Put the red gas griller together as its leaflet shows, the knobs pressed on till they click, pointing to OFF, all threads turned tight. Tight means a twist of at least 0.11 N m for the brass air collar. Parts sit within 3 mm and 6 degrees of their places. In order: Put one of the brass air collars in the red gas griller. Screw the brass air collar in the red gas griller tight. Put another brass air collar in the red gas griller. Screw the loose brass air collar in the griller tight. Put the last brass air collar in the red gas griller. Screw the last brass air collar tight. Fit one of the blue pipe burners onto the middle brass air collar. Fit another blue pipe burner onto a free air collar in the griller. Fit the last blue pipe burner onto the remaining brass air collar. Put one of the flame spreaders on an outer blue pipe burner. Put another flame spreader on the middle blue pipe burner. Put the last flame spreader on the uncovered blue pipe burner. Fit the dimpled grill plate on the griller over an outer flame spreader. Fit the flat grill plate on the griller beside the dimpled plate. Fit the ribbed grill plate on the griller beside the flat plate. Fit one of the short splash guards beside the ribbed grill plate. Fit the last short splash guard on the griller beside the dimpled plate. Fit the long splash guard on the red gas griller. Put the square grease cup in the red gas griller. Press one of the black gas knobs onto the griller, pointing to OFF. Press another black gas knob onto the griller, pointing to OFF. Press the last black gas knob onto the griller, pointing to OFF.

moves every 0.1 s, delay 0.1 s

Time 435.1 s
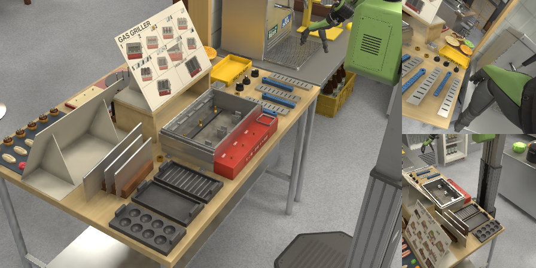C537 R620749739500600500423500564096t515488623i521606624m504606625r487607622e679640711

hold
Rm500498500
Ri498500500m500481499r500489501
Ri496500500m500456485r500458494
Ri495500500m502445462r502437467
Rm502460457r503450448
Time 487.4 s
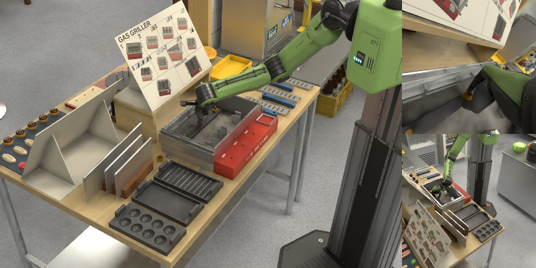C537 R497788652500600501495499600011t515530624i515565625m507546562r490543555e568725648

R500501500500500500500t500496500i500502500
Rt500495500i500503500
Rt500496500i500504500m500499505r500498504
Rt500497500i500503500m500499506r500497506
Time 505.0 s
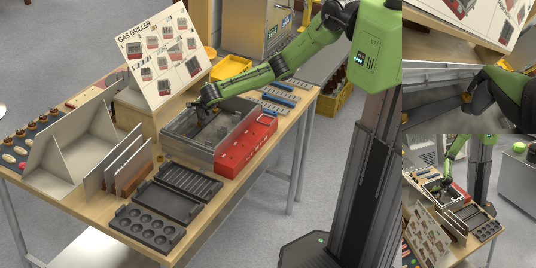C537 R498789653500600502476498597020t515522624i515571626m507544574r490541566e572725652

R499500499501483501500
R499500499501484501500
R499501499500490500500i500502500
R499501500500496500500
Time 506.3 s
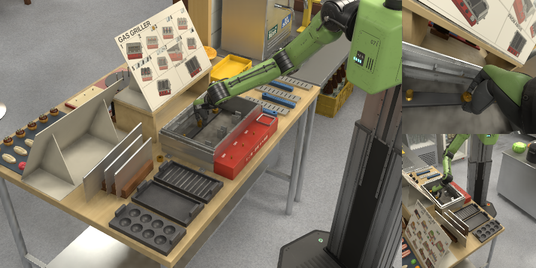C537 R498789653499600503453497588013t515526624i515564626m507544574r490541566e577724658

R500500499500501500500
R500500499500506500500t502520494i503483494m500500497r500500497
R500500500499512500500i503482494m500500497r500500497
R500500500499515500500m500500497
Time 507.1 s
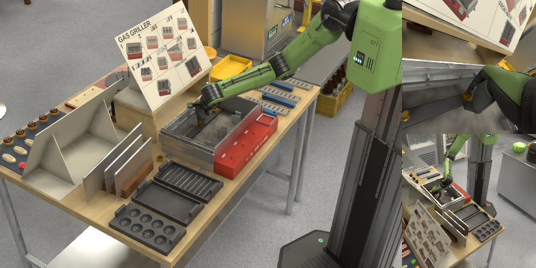C537 R498789653499600501476498597010t512529624i516563625m507544567r490541559e573725653

R501500500500516500500t507521494i502482494m500500497
R501500500500515500500t508523492i503479492m500501498r500501498
R501499499500515500500t508526491i503477491
R501499499501516500500t509525491r500501499
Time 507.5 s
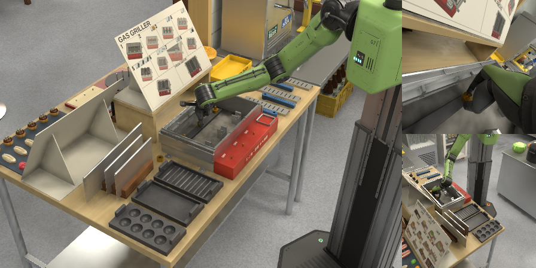C537 R498789653500600501501499600010t511529624i515563625m507544563r490542556e568725647

R501500500501516500500
R500499499501516500500
R499499500501515500500
R497499500501515500500
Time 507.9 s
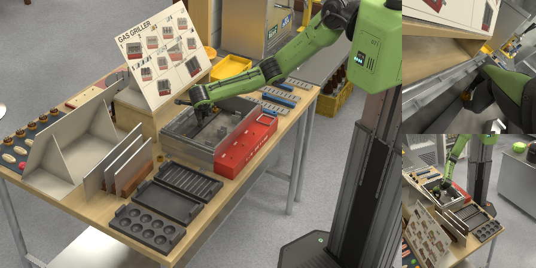C537 R499789652501600503521497598008t512530624i515562625m507545563r490543555e563725642

R498499500502514500500
R498499500501509501500t511524492
hold
hold
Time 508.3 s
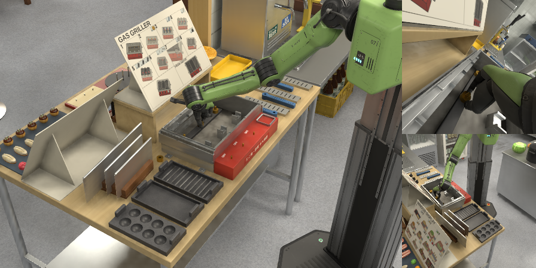C537 R499789652502600504539495592008t510531623i515562625m507545563r490543555e559723638

hold
Rt508517494i503484494
Rt502506499i501495499
Rt499499500i500501500
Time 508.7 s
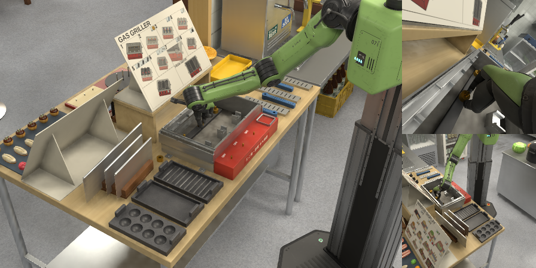C537 R499789652502600504539495592007t513532623i515562625m507545563r490543555e559723638

Rt499497500i500502500
R497500502500500500500t500497500i500503500
Rt501496500i500503500
Rt504493500i500507500m500498503r500498505
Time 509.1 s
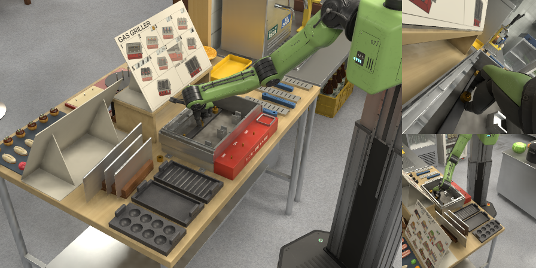C537 R498789652502600504540495592012t510528624i515566625m507545563r490543555e558723638

Rt505492501i500505500m500498507r500499505
Rt505493501m500498508r500499505
Rt504495501i500501500m499500506r500499506
R500500500500499500500m499501504
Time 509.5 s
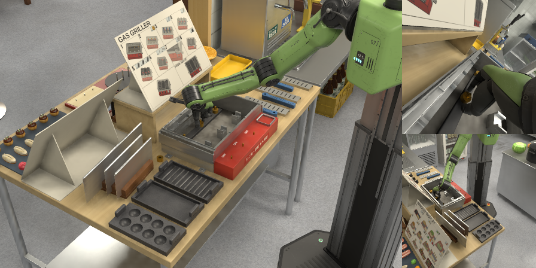C537 R498789652501600504540495592021t515521624i515571625m507542570r490541561e558723638

R499500500499493500500t502498500m500500502r500499504
R499500501499487500500m500501502
R500500501499483500500
R501500501499482500500t499501500
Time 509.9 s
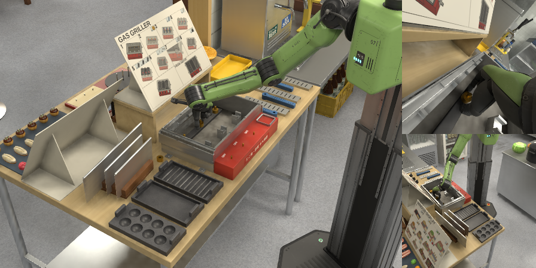C537 R498789652501600503528497596024t517519624i515572625m506543573r490540566e560724640

R500500500499482500500t498502500
R500500500499483500500t498503500
R500500500499483500500
R500500500500483500500
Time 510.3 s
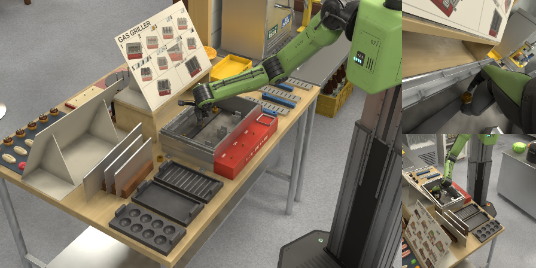C537 R498789653501600502502498600022t515521624i515572625m506544574r490540566e566725646

R499500500500482500500
R500500500500482500500
R500501499500483500500
R499500499500483501500
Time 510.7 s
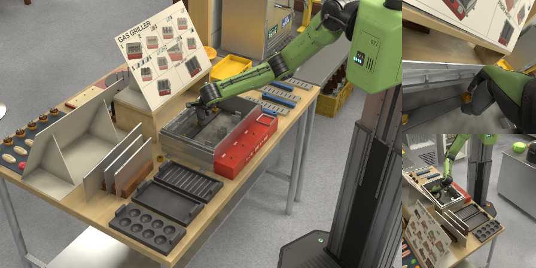C537 R498789653500600502476498597021t515522624i515572625m506544574r490540566e572725652

R498500499501482501500
R498500500501483500500
R497501499501489500500
R497502500500496500500i500503500
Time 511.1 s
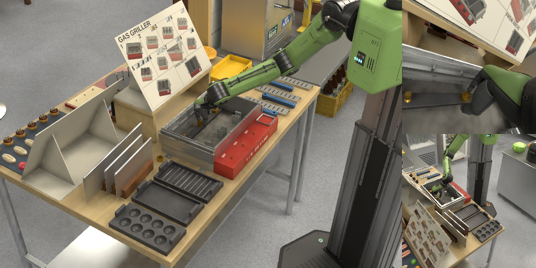C537 R498788653499600503454497589020t515522624i515570625m506544574r490540566e577724657

hold
Rt500504500i500498501
Rt500505500i500497501
Rt500505500i500496500
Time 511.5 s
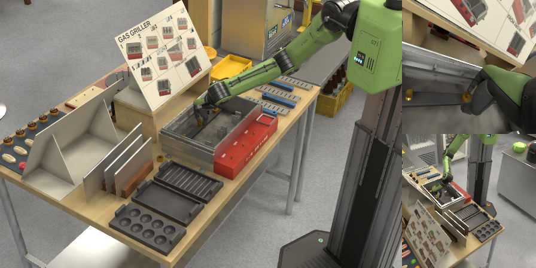C537 R498788653499600503452496588019t515522624i515570625m506544574r490540566e577724658

Rt500504500i501493500
Rt500499500i501494500
R500500499t500499500i500494500
Rt500506499i500494498
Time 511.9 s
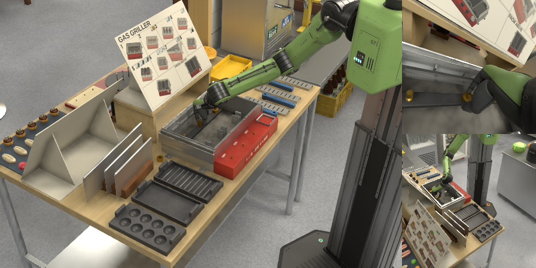C537 R497789653499600503453497588013t515526625i516564626m506544574r490540566e577724658

Rt501517496i502485494m500500498r500501498
Rt502525492i504477490m500500497r500500497
Rt503526491i505475489m500500497r500500497
R501499500500501500500m500500497r500500497
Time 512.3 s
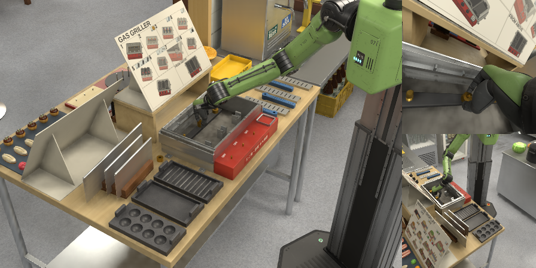C537 R497789653499600503453497588010t514528624i515562625m506544572r490540564e577724658

R501499500500506500500m500500497r500500497
R501500500499512500500i505475490m500500497r500500497
R501500500499515500500m500500497r500501497
R501499500499516500500
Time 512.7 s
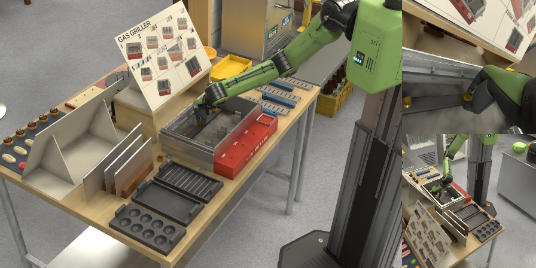C537 R497789653499600502463498593010t513528624i515562625m506544568r490540560e576725656

R500499499499516500500t505522493i504478492m500500497r500501497
R499499499500515500500t506523492i504476490m500500497
R500499499500515500500t507525492i504475490m500500497r500501498
R500499499500516500500t509525492m500501498
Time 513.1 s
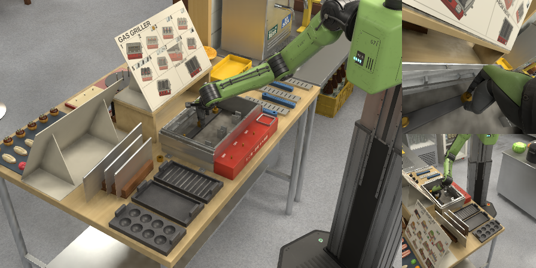C537 R498789653500600501484499599010t511529624i516562625m506544565r490542557e572725651

R499499499500516500500i501475489m500501498r500501499
R498500500500515500500t509525491i492476488
R498499500501515500500t512524491
R501499500501515499500
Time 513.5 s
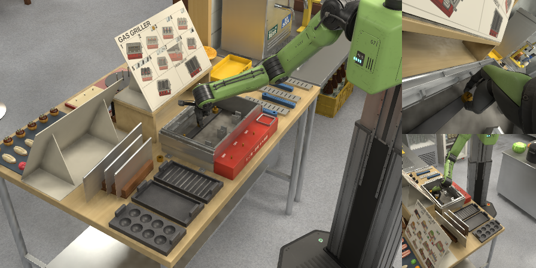C537 R497789652500600501504499600008t509530624i524560626m506545563r490543556e567725646

R505500500501510499500t514525491i500477490
hold
R505500499
Rt495518493
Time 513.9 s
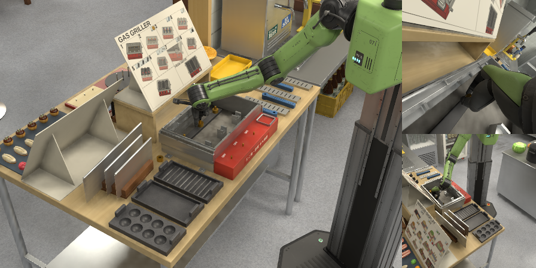C537 R496789654500600502518498598000t526540621i516558624m506545562r490543556e563724643

Rt494505498i503483492
R506498492t493495502i501491495m500500502r500499502
Rt491482505i500506500m500499507r500499505
Rt490473507i499516502m500499507r500499507
